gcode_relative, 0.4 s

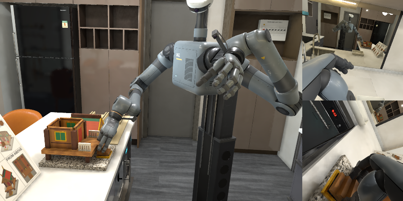R 543 21 980, 38 -18 -91, 44 90 1, 42, tips 19 16 124, 26 74 125, 6 74 124, -14 43 56. L 330 492 1362, 75 -3 -66, -15 -98 -13, 96, tips 17 13 122, 29 -106 123, 6 -107 125, -18 -107 121. Base. Camera 733 1045 1493, -37 -89 -27, -93 37 3

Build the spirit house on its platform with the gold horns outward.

T1 G91 G1 X0.2 Y0.0 Z-12.0 A0.0 B0.0 C0.0 S27.1
